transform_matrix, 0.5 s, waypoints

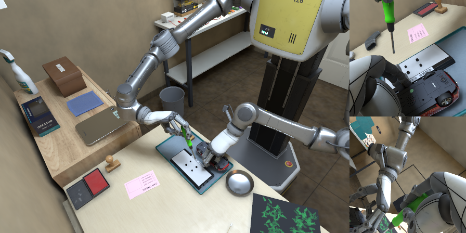R 620 -17 173, -11 71 -70, -57 53 63, 2, tips 21 61 123, 27 79 138, 5 79 139, -11 43 71. L 520 59 38, 1 -13 -99, -100 0 -1, 67, tips 12 -9 134, 26 -92 135, 7 -92 135, -11 -45 64. Base. Camera 919 392 777, -40 -59 -70, -77 63 -8
right matrix: -0.811 -0.574 -0.110 0.620 -0.470 0.528 0.708 -0.017 -0.349 0.626 -0.698 0.173; gripper: 0.002; thumb: 0.021 0.061 0.123; index: 0.027 0.079 0.138; middle: 0.005 0.079 0.139; ring: -0.011 0.043 0.071
left matrix: 0.001 -1.000 0.008 0.520 -0.992 -0.002 -0.127 0.059 0.127 -0.008 -0.992 0.038; gripper: 0.067; thumb: 0.012 -0.009 0.134; index: 0.026 -0.092 0.135; middle: 0.007 -0.092 0.135; ring: -0.011 -0.045 0.064
base: 0.000 0.000 0.000

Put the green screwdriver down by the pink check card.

right matrix: -0.811 -0.574 -0.110 0.620 -0.470 0.528 0.708 -0.017 -0.348 0.626 -0.698 0.173; gripper: 0.000; thumb: 0.027 0.084 0.104; index: 0.024 0.060 0.134; middle: 0.006 0.059 0.133
left matrix: 0.002 -1.000 0.010 0.533 -0.965 -0.005 -0.262 0.065 0.262 -0.009 -0.965 0.093; gripper: 0.063; thumb: 0.012 -0.011 0.134; index: 0.025 -0.090 0.135; middle: 0.007 -0.090 0.135; ring: -0.011 -0.044 0.070
